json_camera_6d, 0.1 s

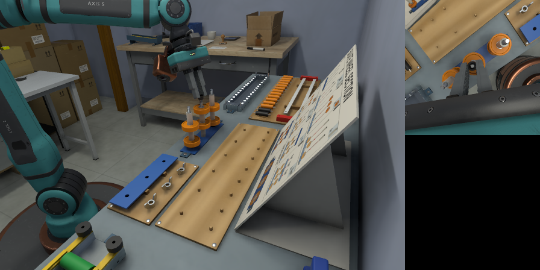R -9 -120 739, 29 94 19, -78 35 -51, 14. Camera 397, -6 -87 -49
{"arm": {"position": [-0.009, -0.120, 0.739], "rotation": [0.548, -0.001, -0.836, -0.783, 0.351, -0.513], "gripper": 0.014}}

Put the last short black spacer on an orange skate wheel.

{"arm": {"position": [-0.008, -0.107, 0.747], "rotation": [0.548, -0.001, -0.837, -0.783, 0.353, -0.513], "gripper": 0.008}}
